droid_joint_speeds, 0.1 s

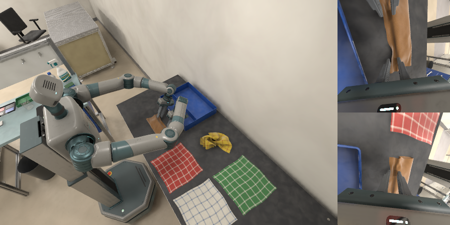R joints 71 13 -85 62 98 -103 -39, 579 -68 32, -54 0 -84, -84 0 54, 25. L joints 72 15 -87 62 99 -102 -41, 582 89 32, -54 0 -84, -84 0 54, 25. Torso joints 751. Base. Camera 322 -797 1150, 23 60 -77, 85 -50 -13

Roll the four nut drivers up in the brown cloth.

[0.09, 0.06, -0.01, 0.21, -0.07, 0.09, 0.13, 0.78, 0.17, 0.05, -0.18, 0.15, 0.09, 0.17, 0.07, 0.78, -0.006, 0.000, 0.000, 0.00]
